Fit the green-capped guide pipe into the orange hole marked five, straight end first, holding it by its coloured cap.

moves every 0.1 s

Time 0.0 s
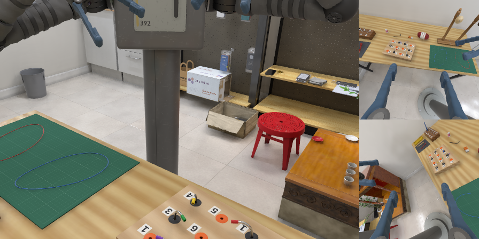C527 R460538444570559461432541439124e352553482 L519525448461573443419503559124e612526485

L500500500500500500487
L499503496500499500500
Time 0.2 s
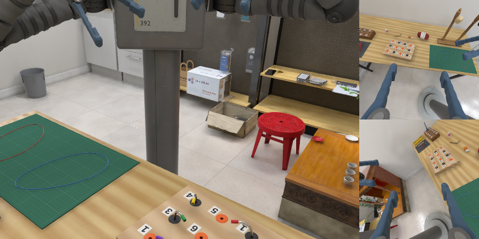C527 R460538444570559461432541439124e352552482 L519525448461573443419503559124e612526485

L496507491499496499474
L492514481499492498500
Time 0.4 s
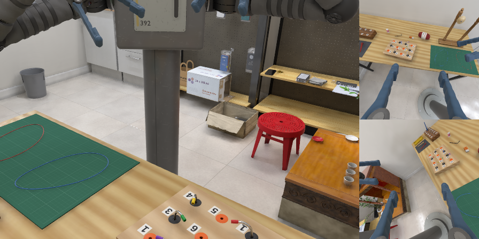C527 R460538444570560461432541439124e352552482 L518527446463572442418504557103e612526484

L488521470498488498470
L485528462497485497500
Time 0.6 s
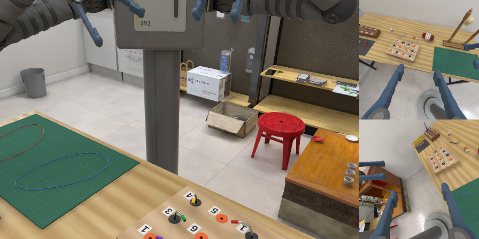C527 R460538444570560461432541439124e352552482 L516530442467573439415505552085e609526480

L483532457497483497487
L481534455496482496500e471489472
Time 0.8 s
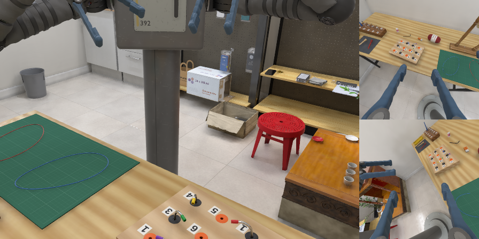C527 R460538444570560461432541439124e352552482 L512537432478572434409508540072e604525475

L482535454496482496487e470479474
L482534454496482496500e468472475
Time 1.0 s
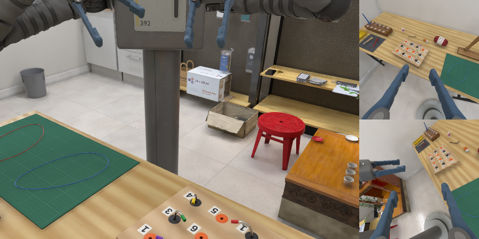C527 R460538444570560461432540439124e352552482 L509544424487571431405512529059e599522470

L483534455496481497487e464469476
L483535455496481497500e458465476
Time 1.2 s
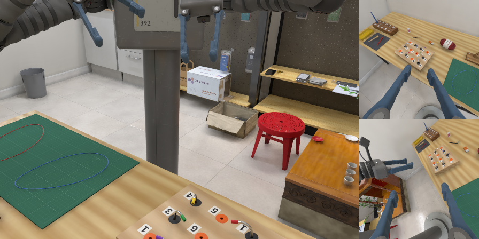C527 R460538444570560461432540439124e352552482 L506548417495570429403514521047e592517466

L484535455496481497487e453464477
L485535455497482496500e447468478
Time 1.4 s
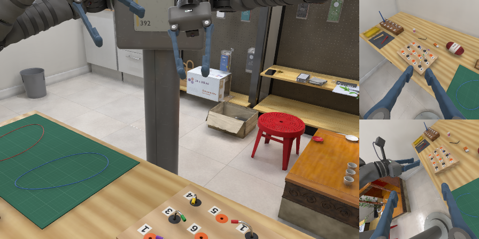C527 R460538444570560461432540439124e352552482 L503557407508568427402517506034e584510461

L486535455497482496487e443479478
L486536455497482497500e439489479
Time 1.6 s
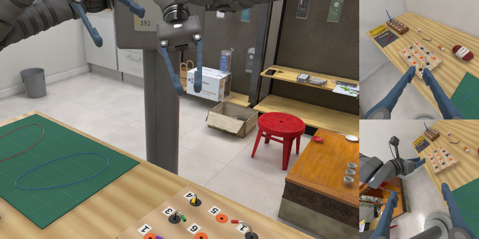C527 R460538444570560461432540439124e352552482 L501561401515567428402519497021e573506457

L486537456496482497500e436494482
L486538456496482497500e432497485
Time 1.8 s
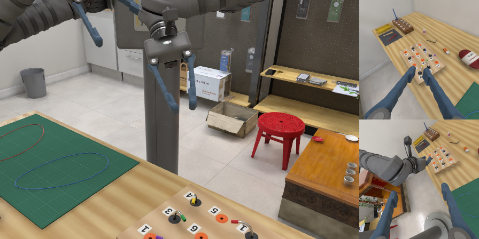C527 R460538444570560461432540439124e352552482 L498570391528565429404521482021e562505453

L487538456496482497500e429502489
L489539457497483497500e430508492
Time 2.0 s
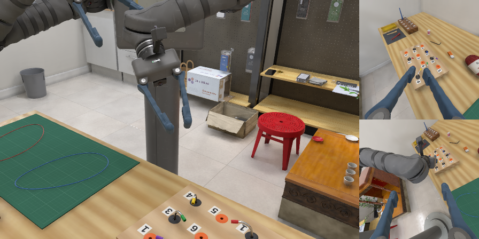C527 R460538444570560461432540439124e352552482 L496577382537563431407523471021e549505451

L490539457497486498500e434518495
L492538460498489498500e446529497
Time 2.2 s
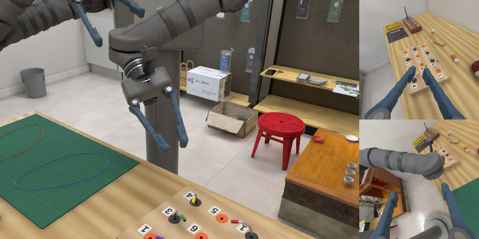C527 R460538444570560461432540439124e352552482 L494584375545561434411524462021e536507450

L494537463498492499500
L498534469499495500500
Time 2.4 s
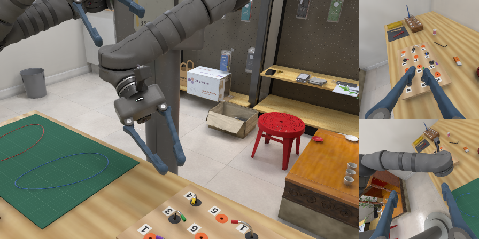C527 R460538444570560461432540439124e352552482 L493589369548560436413525458021e527514449

L501529475
L502523482
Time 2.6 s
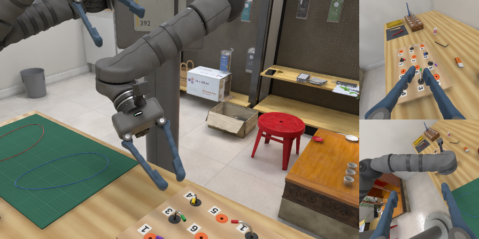C527 R460538444570560461432541439124e352552482 L494596364550560437414525456021e523521450

L503517489
L502511494
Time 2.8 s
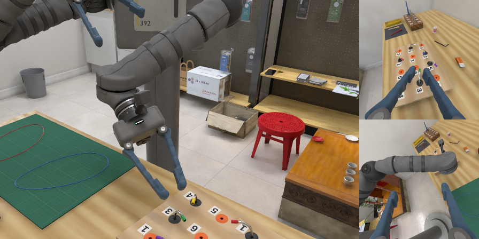C527 R460538444570560461432541439124e352552482 L494599362549560437414525456021e522524450

L501505497
hold
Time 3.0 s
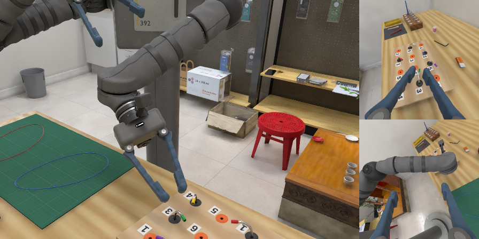C527 R460538444570559461432541439124e352552482 L494599361549560436413524456021e522525450

hold
L501501499
L503506497
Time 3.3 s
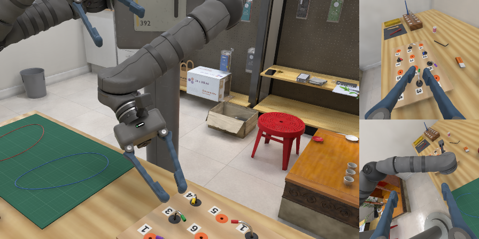C527 R460538444570559461432541439124e352553482 L494599361549560436413524456021e522526450

L505511494
L508516490
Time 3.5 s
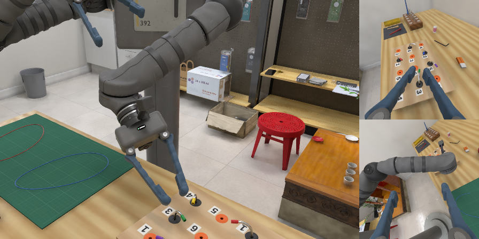C527 R460538444570559461432541439124e352553482 L495601360549560436413524456021e522527450

L509518488
L509517488
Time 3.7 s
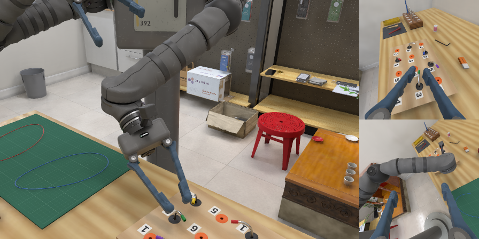C527 R460538444570559461432541439124e352552482 L497604358549560437413524456021e522530450

L508514490
L506509492
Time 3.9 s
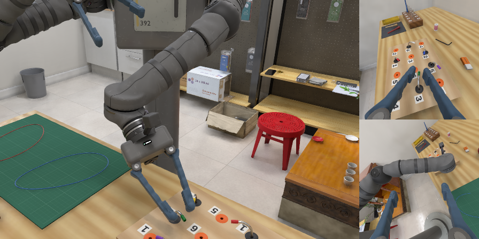C527 R460538444570560461432541439124e352552482 L499607356549560437413525456021e521533450

L504506494
L502503497
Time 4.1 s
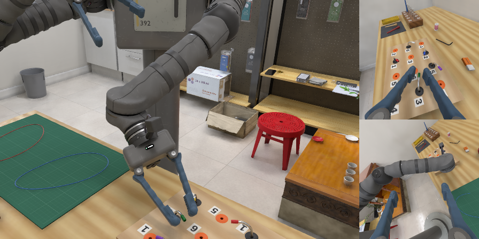C527 R460538444570559461432541439124e352552482 L500608355549560436413524456021e521535450

hold
hold
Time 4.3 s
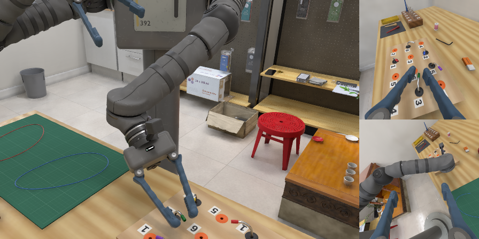C527 R460538444570559461432541439124e352552482 L500609355549560436413524456021e521535450

L500500500500499500479
L500500500
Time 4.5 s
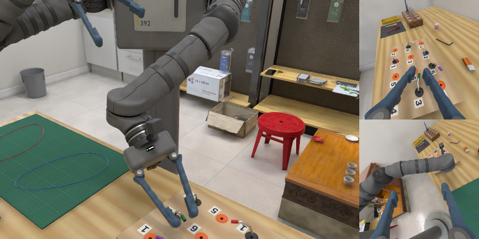C527 R460538444570559461432541439124e352552482 L500609355549560437414524456021e521535450

hold
hold
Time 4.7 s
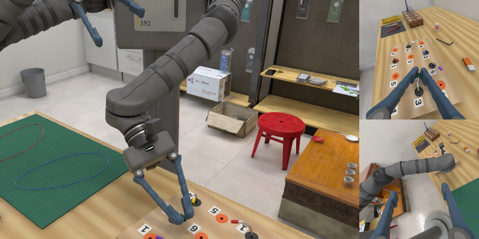C527 R460538444570559461432541439124e352552482 L500609355549560437414524456005e521536451

hold
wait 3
L500497500
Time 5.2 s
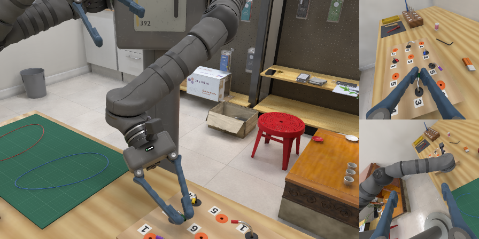C527 R460538444570559461432541439124e352553482 L500609355549560437414524456005e521536451

L500493500
L500488500
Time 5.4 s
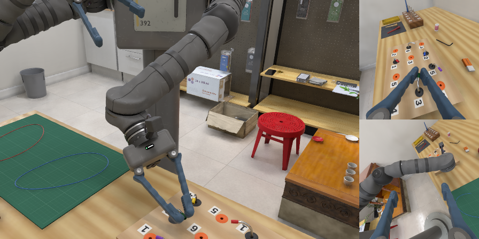C527 R460538444570559461432541439124e352553482 L500607355549560437414524456005e521535450

L500485500500501500500
L500481500500503500500
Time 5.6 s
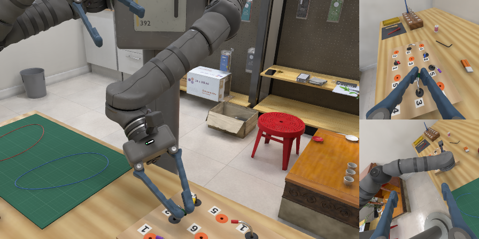C527 R460538444570559461432541439124e352553482 L500604355549560436413524456005e522533450

L501479499500505500500
L502481499500508500500
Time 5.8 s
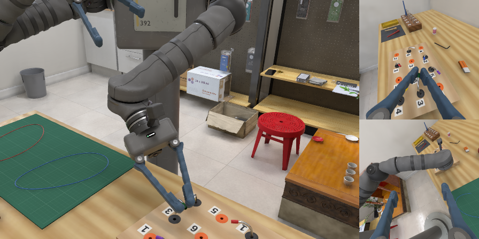C527 R460538444570559461432541439124e352553482 L500600354547559434412524459005e525529449

L503484498500511500500
L503486498499515500500
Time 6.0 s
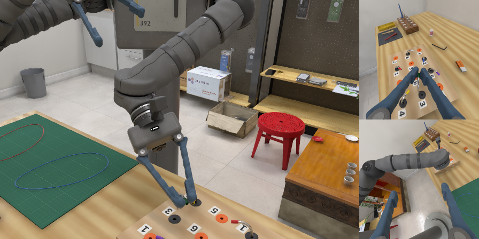C527 R460538444570559461432541439124e352553482 L500598354543559432410524464005e530525449

L503488498499517500500
L504489498499519500500
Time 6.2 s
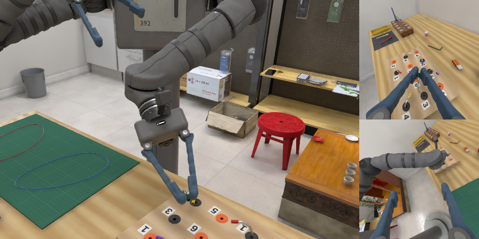C527 R460538444570559461432541439124e352553482 L501595354534559426406524476005e537522448

L504491499499520500500
L504493500499520501500
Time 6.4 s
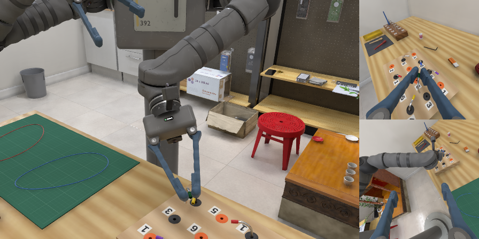C527 R460538444570559461432541439124e352553482 L502594354524558422404524488005e544519448

L504494500499520501500
L504495500499520501500
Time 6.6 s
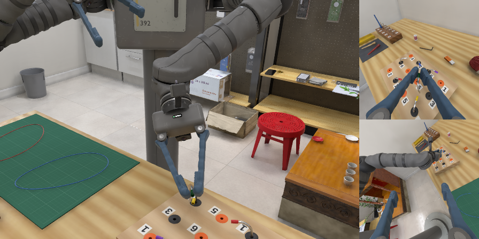C527 R460538444570559461432541439124e352553482 L502593354514558419403524500005e552518449

L505496501500521500500
L505498502500521500500
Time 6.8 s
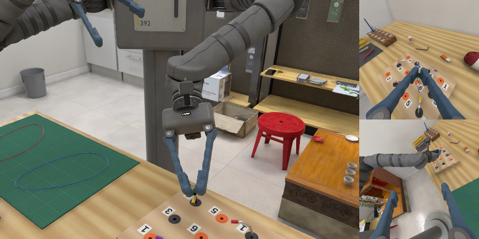C527 R460538444570559461432541439124e352553482 L503592354504557418404524513005e560518451

L505498502499521501500
L505500502499520501500e536502512
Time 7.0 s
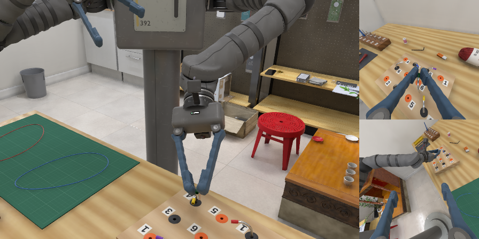C527 R460538444570559461432541439124e352553482 L504592354493557418406524525005e567518453

L506501503499520501500e533502512
L506501503499521500500
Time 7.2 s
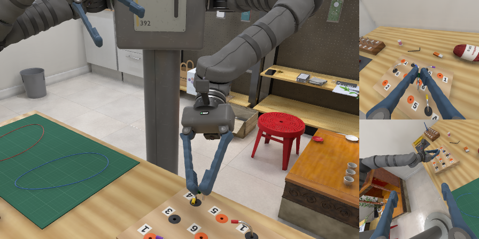C527 R460538444570559461432541439124e352553482 L505592355485557419409524533005e573518455

L506503504499521500500
L506505505499520501500e528511513
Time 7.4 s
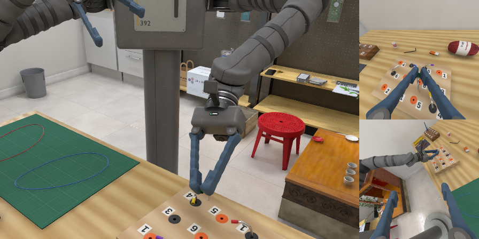C527 R460538444570559461432541439124e352553482 L506592356472556422416525548005e578519457

L507506505499520501500e524512512
L507507505499519501500e519508510
